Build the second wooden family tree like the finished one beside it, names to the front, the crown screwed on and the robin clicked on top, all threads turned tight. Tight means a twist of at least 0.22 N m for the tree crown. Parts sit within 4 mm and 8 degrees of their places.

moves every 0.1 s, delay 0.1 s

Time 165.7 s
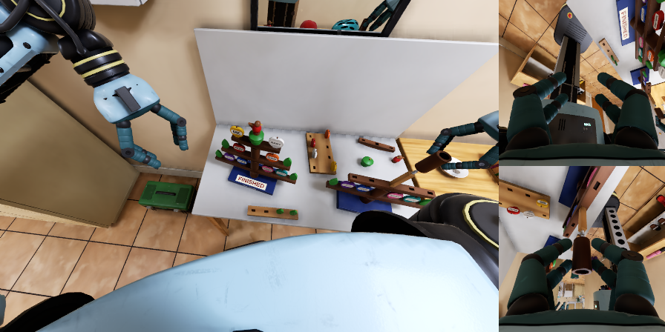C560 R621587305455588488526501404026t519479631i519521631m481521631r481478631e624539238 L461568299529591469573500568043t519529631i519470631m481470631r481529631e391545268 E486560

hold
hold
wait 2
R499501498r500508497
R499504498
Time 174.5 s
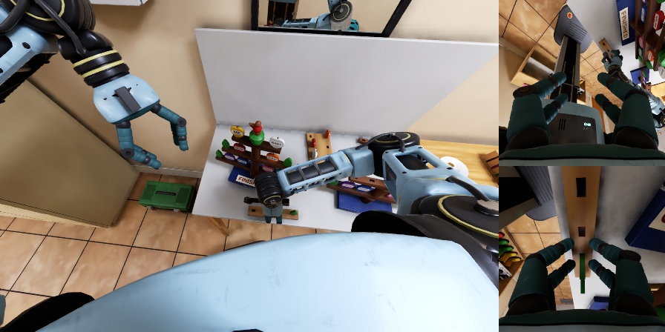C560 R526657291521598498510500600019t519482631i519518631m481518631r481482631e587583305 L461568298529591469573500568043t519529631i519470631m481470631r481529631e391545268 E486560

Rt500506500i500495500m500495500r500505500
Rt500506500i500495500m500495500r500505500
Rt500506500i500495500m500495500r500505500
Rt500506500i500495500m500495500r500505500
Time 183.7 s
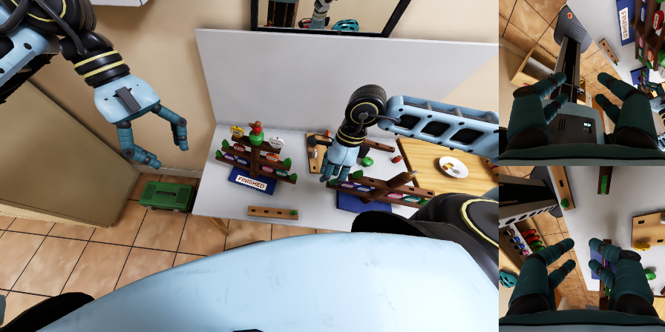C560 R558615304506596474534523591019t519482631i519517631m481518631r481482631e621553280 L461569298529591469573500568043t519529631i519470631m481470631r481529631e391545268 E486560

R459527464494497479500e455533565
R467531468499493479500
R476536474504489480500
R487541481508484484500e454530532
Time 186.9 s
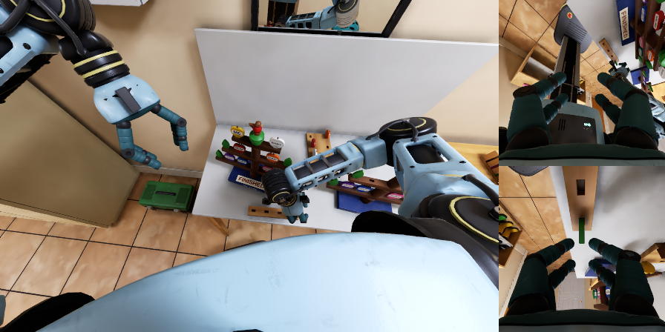C560 R547648289550587495510500599019t519482631i519517631m481518631r481482631e590575308 L461569298529591469573500568043t519529631i519470631m481470631r481529631e391545268 E486560

R500513499
R500509499
hold
hold
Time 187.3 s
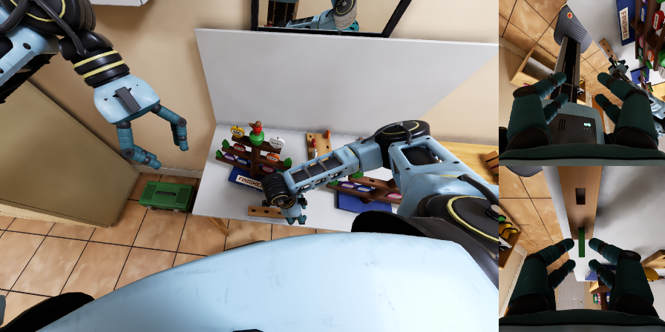C560 R547653289550587495510500599019t519482631i519517631m481518631r481482631e589577307 L461569298529591469573500568043t519529631i519470631m481470631r481529631e391545268 E486560

hold
Rt500505500i500495500m500495500r500505500
hold
Rt500505500m500495500r500505500
Rt500505500i500495500m500495500r500505500
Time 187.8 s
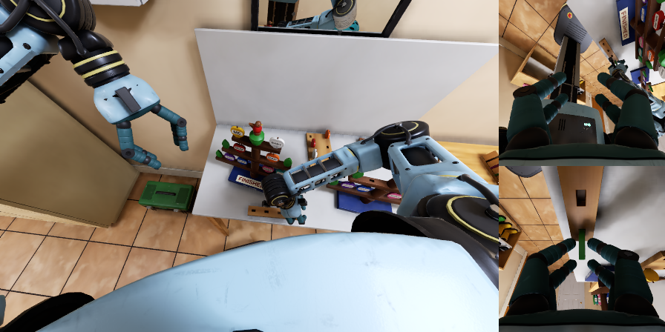C560 R547654289550587495510500599011t519486631i519514631m481515631r481486631e589577307 L461569298529591469573500568043t519529631i519470631m481470631r481529631e391545268 E486560

Rt500505500i500495500m500495500r500505500
Rt500505500i500495500m500495500r500505500
Rt500500499i500501500m500495500r500505500
Rm500495500r500505500
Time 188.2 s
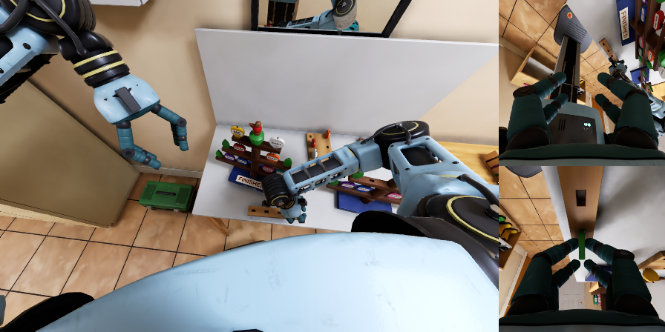C560 R547653289550587495510500599005t519490632i519511632m481510631r481491631e589577307 L461569298529591469573500568043t519529631i519470631m481470631r481529631e391545268 E486560

Rt500503499i500497499m500499499r500502499
Rt500513495i500481492m500486492r500515492
Rt500521489i500468481m500472481r500528481
Rt500526484i500461472m500465474r500535473
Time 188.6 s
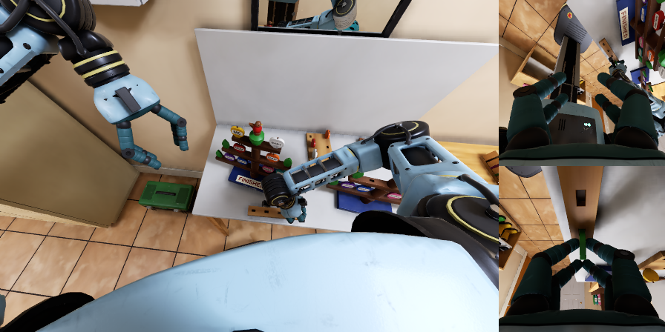C560 R547654289550587495510500599002t519492631i519510631m481506630r481495630e589577307 L461569298529591469573500568043t519529631i519470631m481470631r481529631e391545268 E486560

hold
R500496499m500467475r500533474
R500492499
R500486499
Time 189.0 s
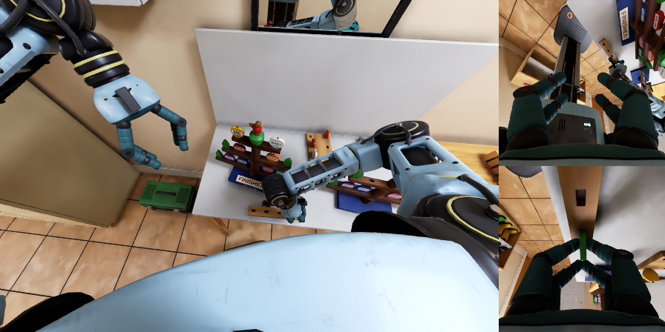C560 R547653289550587495510500599001t519492630i519510631m481505630r481495630e589577307 L461569298529591469573500568043t519529631i519470631m481470631r481529631e391545268 E486560

R500483500
R500483500
R500487499
hold
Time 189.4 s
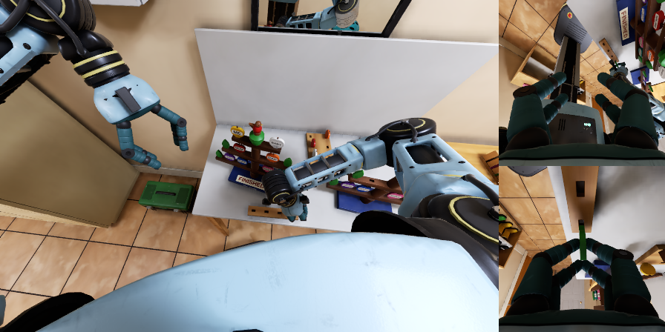C560 R547647289549587495510500599001t519492630i519510631m481505629r481495630e590575308 L461569298529591469573500568043t519529631i519470631m481470631r481529631e391545268 E486560

R501497499
hold
hold
hold
R501494499500504500500
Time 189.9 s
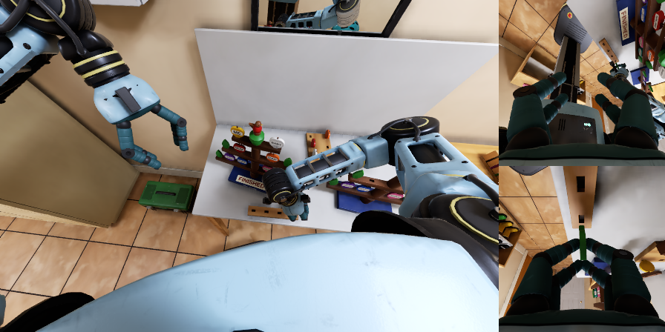C560 R547646289550587495510500599001t519492630i519510631m481505629r481495630e591574308 L461569298529591469573500568043t519529631i519470631m481470631r481529631e391545268 E486560

R503487499500510500500
R507476498499518500500
R511467497499526500500
R516457497498535500500
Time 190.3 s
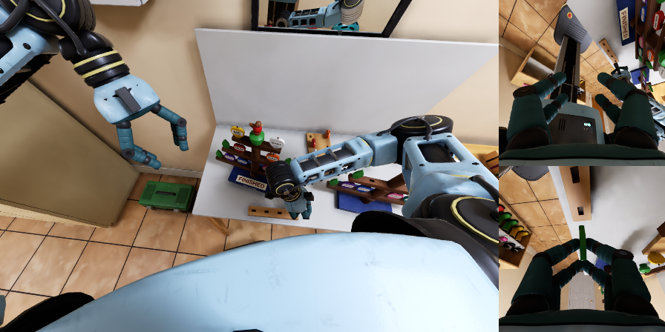C560 R549639289547587484529501596001t519492630i519510631m481505629r481495630e596570305 L461569298529591469573500568043t519529631i519470631m481470631r481529631e391545268 E486560

R520450497497542500500
R526449498496545500500
R532453499496546499500
R540459500497547498500
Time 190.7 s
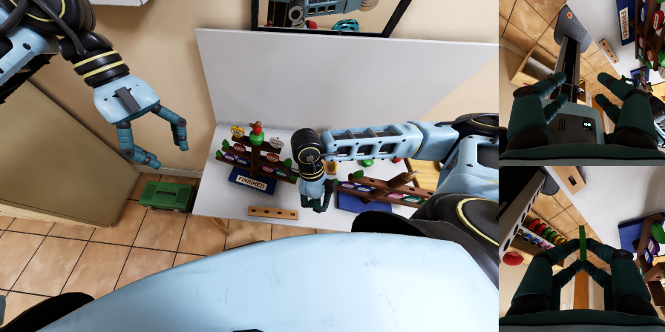C560 R556623288534586463569504572001t519492630i519510631m481505629r481495630e609562297 L461569298529590469573500568043t519529631i519470631m481470631r481529631e391545268 E486560

R547464501497547498500
R552467501497547498500
R555470501497547498500
R556473501497547497500e512483427
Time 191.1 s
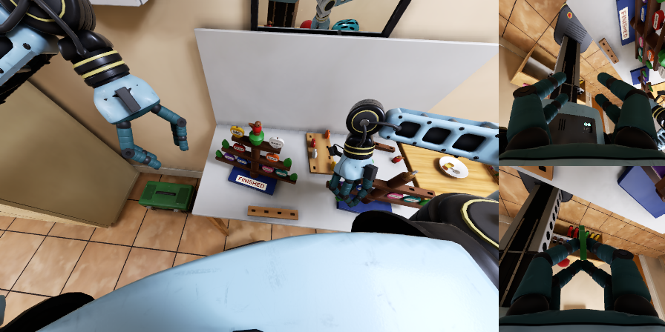C560 R574609289504584446599505514001t519492630i519510631m481505629r481495630e626548265 L461569298529591469573500568043t519529631i519470631m481470631r481529631e391545268 E486560

R557475501497547497500
R558477499497547497500e498485443
R559479498497546497500e494477452
R560481497497546496500e491473462
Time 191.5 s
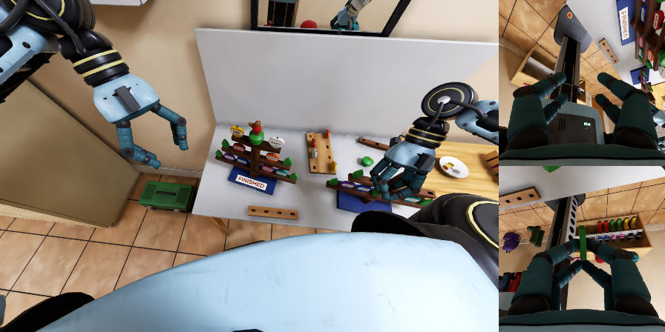C560 R592601289477583449593502463001t519492630i519510631m481505629r481495630e626544247 L461568299529591469573500568043t519529631i519470631m481470631r481529631e391545268 E486560

R561483498498546495500e491480471
R560488501498547495500
R558495503498547496500
R557504507499546496500
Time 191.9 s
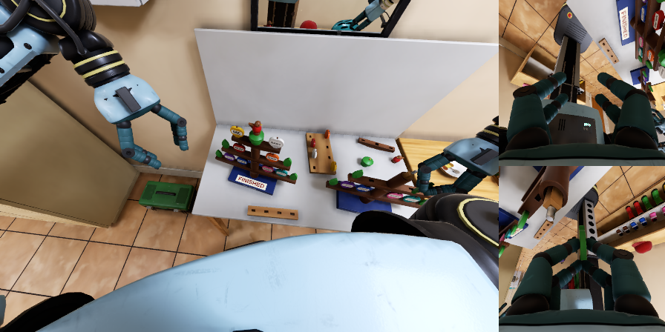C560 R616596290453583469550497414001t519492630i519510631m481505629r481495630e623536234 L461569299529591469573500568043t519529631i519470631m481470631r481529631e391545268 E486560

R555512511499545495500
R550520513500542495500
R543524514500538495500e503508505
R533524511500530496500e503509505
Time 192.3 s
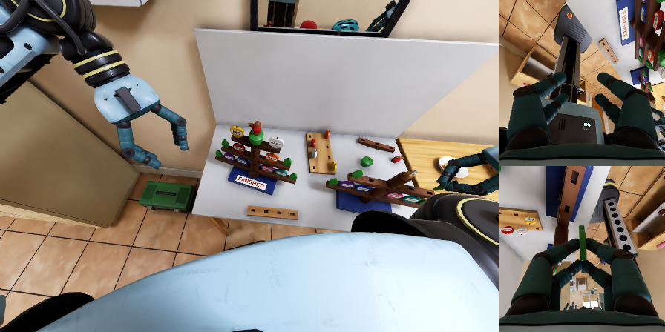C560 R634602296447585496499495400001t519492630i519510631m481505629r481495630e623537235 L461569299529591469573500568043t519529631i519470631m481470631r481529631e391545268 E486560

R524521508500521496500e502509503
R514517504500512497500e501506502
R506511501500506498500e501503502
R501506499
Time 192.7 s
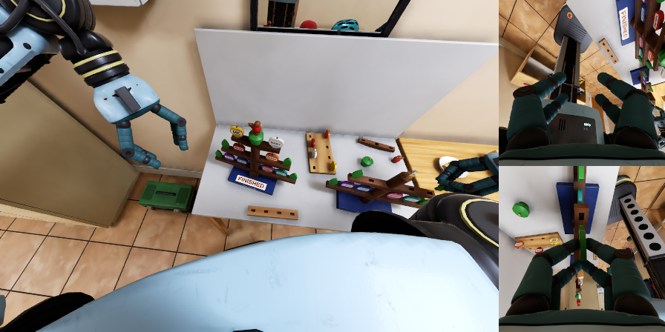C560 R640609299450586506480495402001t519492630i519510631m481505629r481495630e624540236 L461569299529591469573500568043t519529631i519470631m481470631r481529631e391545268 E486560

hold
hold
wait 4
R499498499
hold
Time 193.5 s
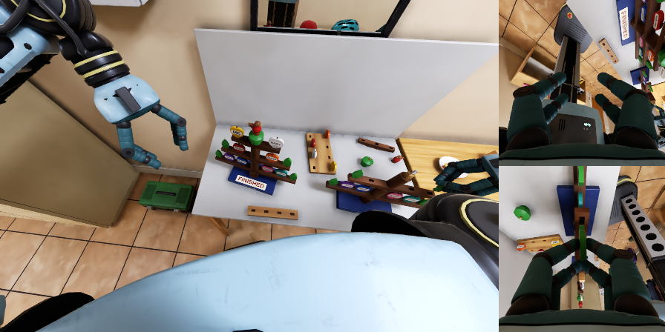C560 R640609298450587506479495402001t519492630i519510631m481505629r481495630e624540236 L461569299529591469573500568043t519529631i519470631m481470631r481529631e391545268 E486560

hold
hold
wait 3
R499501498501501500500
R499504497
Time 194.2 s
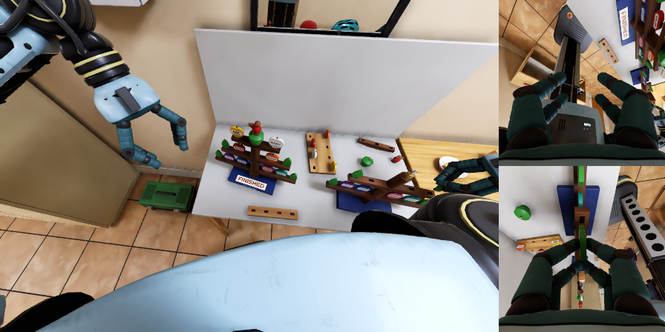C560 R640609299450587506479495402001t519492630i519510631m481505629r481495630e624540236 L461569299529591469573500568043t519529631i519470631m481470631r481529631e391545268 E486560

R499507497502502500500
R499509497502502500500t500524486i500462471
R499509498
R499509499501501499500
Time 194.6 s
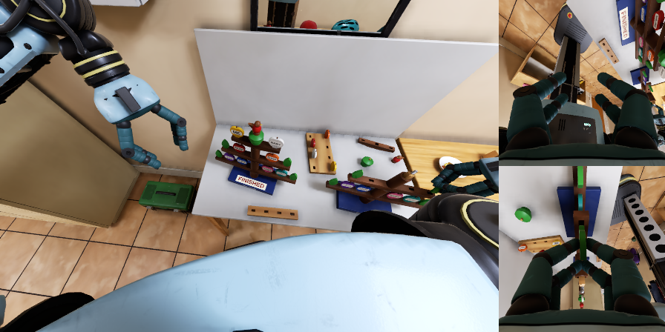C560 R640612298450586509477497403001t519492630i519510631m481505629r481495630e624540235 L461569299529591469573500568043t519529631i519470631m481470631r481529631e391545268 E486560

R499508499
R499507499
R499505499500500500500
R499504499
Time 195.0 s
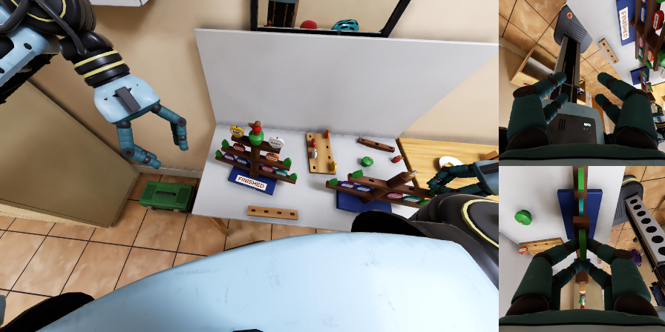C560 R640615298451587509476497403001t519492630i519510631m481505629r481495630e624541235 L461569299529591469573500568043t519529631i519470631m481470631r481529631e391545268 E486560

hold
hold
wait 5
R499501498t500519490i500469481m500474483r500527482
Rt500507497i500489495m500490495r500510495
